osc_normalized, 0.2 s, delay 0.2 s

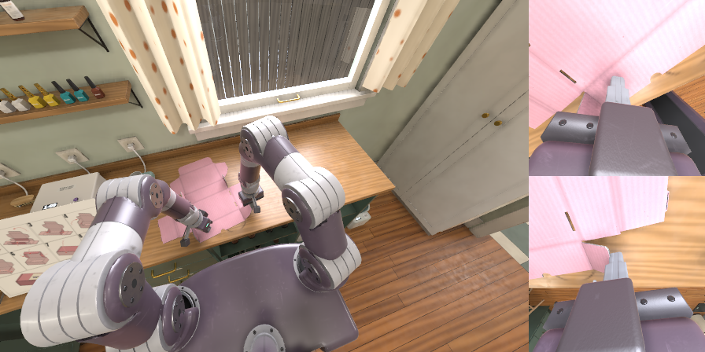R 394 -89 41, -1 0 -100, 19 -98 0, 0. L 359 127 16, 3 -13 -99, -63 -77 8, 0. Base. Camera 10 -24 813, 55 -18 -81, -31 -95 0

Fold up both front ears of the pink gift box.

[-0.026, 0.142, 0.000, 0.107, 0.018, 0.004, 1.00, 0.002, 0.003, -0.001, 0.000, 0.000, 0.000, 0.99, 0.000, 0.000, 0.000]
